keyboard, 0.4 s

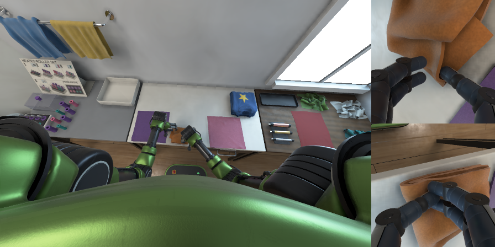R -9 922 264, -41 91 11, -91 -41 6, 0, tips 0 0 142, 12 2 145, -12 2 145. L -94 905 353, 54 83 10, -82 55 -16, 17, tips 0 17 146, 12 -16 146, -12 -16 147. Base. Head 3 66. Camera 1730, 0 91 41, 100 0 0

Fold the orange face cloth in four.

L> d4 r2 w1 z5 thumb 0 -2 0 index 0 2 0 middle 0 2 0
